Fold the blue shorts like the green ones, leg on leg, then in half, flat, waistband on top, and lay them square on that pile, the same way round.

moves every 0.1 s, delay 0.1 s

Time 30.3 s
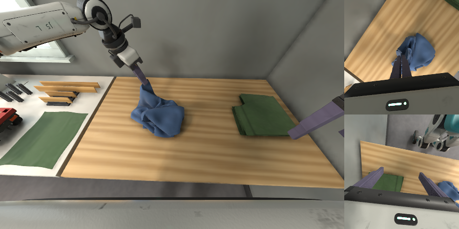C552 R598570283500600500400500499128e637515220 L470582355525594524567501426004e400523287 E500552

L503486497502500498500
L504478496503500497500e494491494
L505472494503501496500e494488493
L505468493503500495500
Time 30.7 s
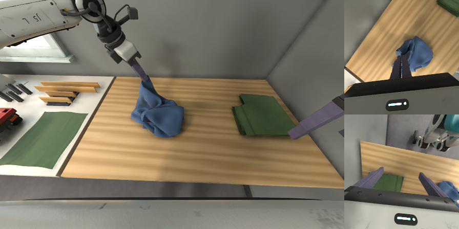C552 R598570283500600500400500499128e637515220 L472575354528592527567501426004e398521285 E500552

L506466493504500495500
L506466493504500495500
L506466494504500495500
L506465494505501494500
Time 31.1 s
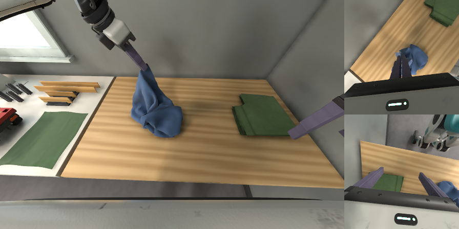C552 R598570283500600500400500499128e637515220 L474560351535588532567500426004e395516282 E500552

L506465494505501494500
L506464494504500495500
L506465494504500495500
L506464495505500495500
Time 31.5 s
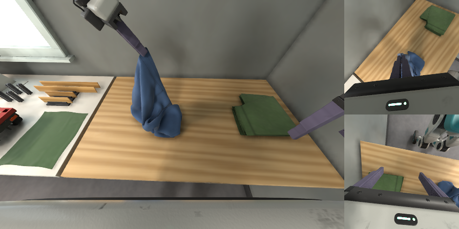C552 R598570283500600500400500499128e637515220 L477544348542582538567500426004e393513279 E500552

L505464495505500494500e497489493
L505464495504500494500
L505464495504500495500
L505465495504501495500
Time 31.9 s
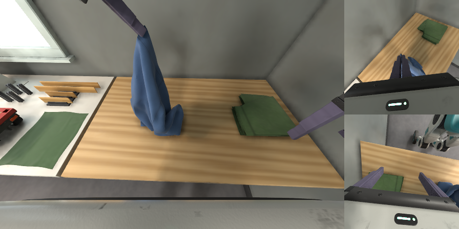C552 R598570283500600500400500499128e637515220 L479529346549575544567500426004e391509276 E500552

L505464496505501495500
L504464496505500495500
L504464495504500495500
L504464496504500495500
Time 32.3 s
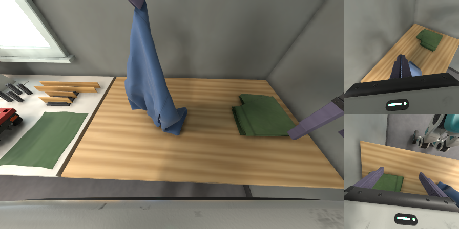C552 R598570283500600500400500499128e637515220 L481513344554569548566500425004e392506274 E500552

L504464496505500495500
L504464496504500495500e503488494
L504463496504500495500
L504463496505500495500
